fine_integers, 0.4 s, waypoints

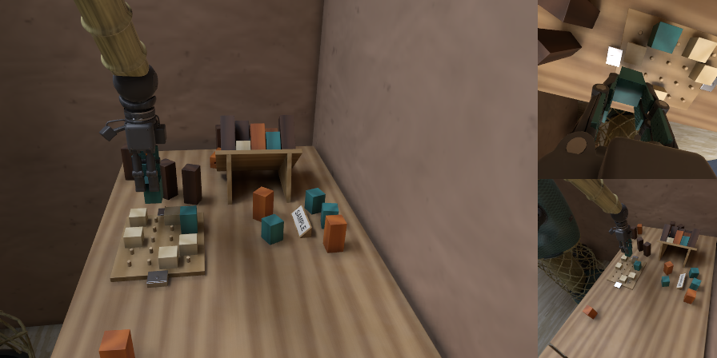R 587 -214 131, 1 2 -100, -46 -89 -2, 37. Base. Camera 335 -1075 591, 50 73 -47, 83 -55 3
58732,-21443,13149,-30365,7353,-112,3696,0,0,0

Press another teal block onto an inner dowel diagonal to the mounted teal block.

58687,-30487,13422,-30548,6911,-116,2759,10,1,0
